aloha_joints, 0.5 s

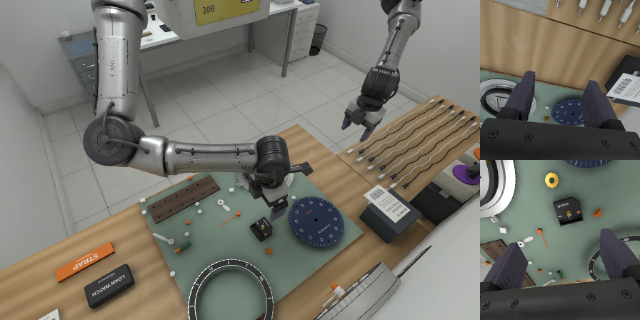R joints 46 32 -68 96 54 -88 -27, 484 -141 166, 0 3 -100, 100 -10 -1, 94. L joints 71 50 -103 107 69 -68 -22, 451 248 190, 0 0 -100, 100 9 0, 60. Torso joints 567. Base. Camera 736 -409 756, -52 37 -77, 56 83 2
[1.245, 0.868, -1.798, 1.872, 1.204, -1.190, -0.385, 0.64, 0.800, 0.555, -1.191, 1.678, 0.950, -1.534, -0.476, 1.00, 0.567, 0.000, 0.000, 0.000]

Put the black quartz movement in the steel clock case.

[1.244, 0.868, -1.798, 1.871, 1.203, -1.190, -0.385, 0.64, 0.810, 0.566, -1.226, 1.679, 0.940, -1.531, -0.521, 1.00, 0.568, 0.000, 0.000, 0.000]
